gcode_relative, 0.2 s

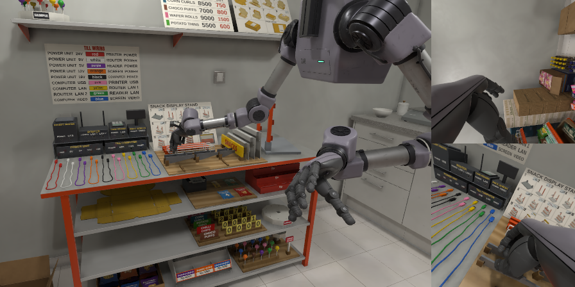R 529 -527 93, 22 7 -97, 26 -96 0, 13, tips 15 33 124, 22 61 125, 5 61 125, -11 40 66, -27 38 60. L 235 436 275, 5 86 -51, -98 -6 -21, 96, tips 15 12 123, 26 -105 124, 5 -106 125, -16 -106 122, -40 -102 103. Base. Camera 499 871 555, -13 -95 -29, -99 13 2

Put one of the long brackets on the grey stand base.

T1 G91 G1 X1.1 Y3.3 Z-13.0 A-0.3 B0.4 C-0.5 S13.0
